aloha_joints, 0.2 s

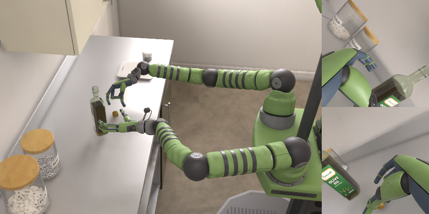R joints 37 102 111 48 99 -53 -167, 885 -207 69, 2 87 -50, 100 -2 1, 42, tips 15 1 145, 15 81 144, 7 33 76. L joints 23 78 55 93 2 -64 11, 859 1 160, 77 -62 -14, -63 -78 0, 112, tips 15 23 143, 23 -105 144, 6 -104 144. Torso joints 548. Camera 438 1355 1400, 10 -76 -64, -99 -13 0
[0.396, 1.365, 0.956, 1.620, 0.027, -1.123, 0.192, 0.95, 0.015, 0.023, 0.143, 0.023, -0.105, 0.144, 0.006, -0.104, 0.144, 0.640, 1.773, 1.938, 0.830, 1.721, -0.926, -2.914, 0.35, 0.015, 0.001, 0.145, 0.015, 0.081, 0.144, 0.007, 0.033, 0.076, 0.548]

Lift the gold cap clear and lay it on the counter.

[0.453, 1.316, 0.972, 1.729, 0.036, -1.156, 0.192, 0.95, 0.015, 0.023, 0.143, 0.023, -0.105, 0.144, 0.006, -0.105, 0.144, 0.647, 1.703, 1.958, 0.810, 1.751, -0.987, -2.903, 0.35, 0.015, 0.001, 0.145, 0.015, 0.081, 0.143, 0.007, 0.034, 0.080, 0.548]
